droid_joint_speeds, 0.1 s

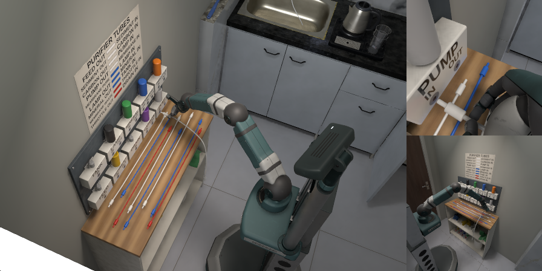R joints 28 52 75 26 73, 695 -298 889, 44 42 -80, 6 -90 -44, 0, tips 18 37 107, 19 53 108, 6 46 63. Torso joints 625. Base. Camera 115 889 2517, 18 -57 -80, -92 -38 6

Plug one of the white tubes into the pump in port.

[0.00, 0.00, 0.00, 0.00, 0.00, 1.00, 0.000, 0.000, 0.000, 0.000, 0.000, 0.000, 0.000, 0.000, 0.000, 0.000, 0.000, 0.000, 0.00]
